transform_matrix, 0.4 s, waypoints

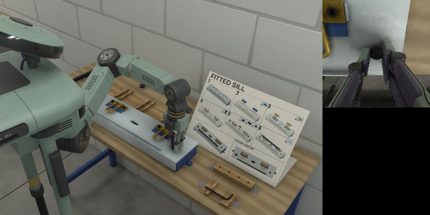R 548 -196 86, 0 0 -100, 14 -99 0, 19. Base. Camera -156 -898 976, 54 60 -59, 75 -67 1
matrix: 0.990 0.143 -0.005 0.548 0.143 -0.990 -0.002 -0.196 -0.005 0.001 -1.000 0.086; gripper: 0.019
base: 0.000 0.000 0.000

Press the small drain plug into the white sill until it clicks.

matrix: 0.990 0.144 -0.004 0.548 0.144 -0.990 -0.001 -0.196 -0.004 0.000 -1.000 0.081; gripper: 0.009
